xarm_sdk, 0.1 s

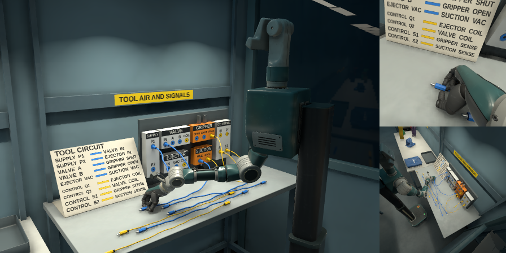R 579 129 -3, 11 46 -88, 95 -32 -5, 7, tips 17 31 106, 18 63 108, 7 44 74, -10 40 66, -21 39 60. Base. Camera -340 1050 661, 58 -79 -21, -81 -59 1
arm.set_servo_cartesian([579.5, 129.0, -2.5, -176.9, -27.8, 69.8])
arm.set_gripper_position(62)
arm.move_thumb(17.1, 31.2, 106.4)
arm.move_index(17.8, 62.6, 107.8)
arm.move_middle(6.6, 43.9, 73.9)
arm.move_ring(-9.6, 39.9, 66.1)
arm.move_little(-21.1, 38.8, 60.0)
base.move(0.0, 0.0, 0.0)

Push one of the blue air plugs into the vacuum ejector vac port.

arm.set_servo_cartesian([579.3, 128.8, -3.3, -176.8, -27.8, 69.7])
arm.set_gripper_position(28)
arm.move_thumb(18.1, 33.2, 106.4)
arm.move_index(18.8, 57.6, 107.8)
arm.move_middle(6.5, 43.9, 73.6)
arm.move_ring(-9.7, 39.9, 65.8)
arm.move_little(-20.8, 38.7, 60.0)
base.move(-0.1, 0.1, 0.0)
